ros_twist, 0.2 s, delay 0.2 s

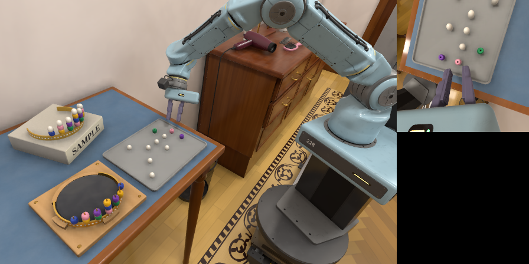R 578 -315 830, 41 44 -80, 73 -68 0, 20. Camera 905 257 1289, -49 -62 -61, -83 55 10

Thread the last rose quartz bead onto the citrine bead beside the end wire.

twist: {linear: {x: 0.019, y: 0.031, z: -0.047}, angular: {x: -0.01, y: -0.02, z: 0.00}}
gripper: {position: 0.020}
